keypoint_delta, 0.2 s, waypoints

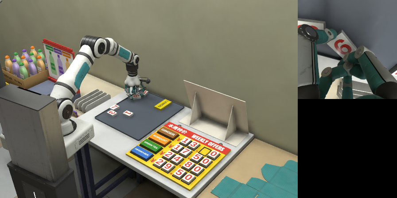R -132 1151 1928, 0 100 0, -96 0 -28, 41, tips 0 -44 146, -14 4 117, 12 17 147, -12 17 147, 20 7 91. Base. Camera 1173, -2 52 85, 100 4 0

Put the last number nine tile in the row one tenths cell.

R501486498487501494515501503t500511497i497502496m497493497r504493497l500499502 B500500500
